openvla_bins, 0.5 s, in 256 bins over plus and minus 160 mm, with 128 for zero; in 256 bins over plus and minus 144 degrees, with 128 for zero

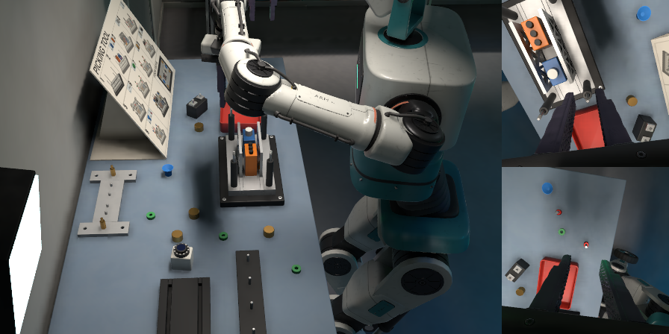R 31 -414 1627, -2 76 65, 100 -3 6, 42. L -47 -157 1443, -2 76 66, -99 -12 11, 30. Base. Camera 981, 2 -76 -65

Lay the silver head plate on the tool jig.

128 128 128 128 128 128 84 136 142 89 128 128 128 60 128 128 128
